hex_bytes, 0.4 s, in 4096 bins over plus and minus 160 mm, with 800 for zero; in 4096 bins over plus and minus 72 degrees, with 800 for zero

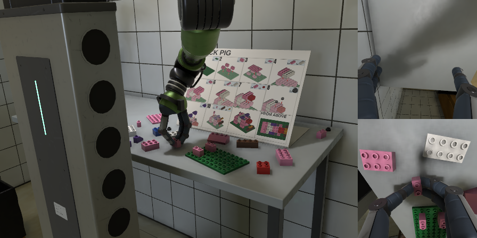R -31 370 934, 1 100 0, 78 -1 62, 9, tips 0 -14 144, 12 12 147, -12 14 146. L -366 196 1485, 0 100 0, -62 0 -79, 126, tips 0 75 145, 12 -74 147, -12 -74 147. Base. Camera 1138, -2 31 95, 100 6 0

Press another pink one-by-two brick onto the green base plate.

5FA89F6557EB80A827FFF800800800800800800800800800800800800800800800000800800800800800800800800800800800800
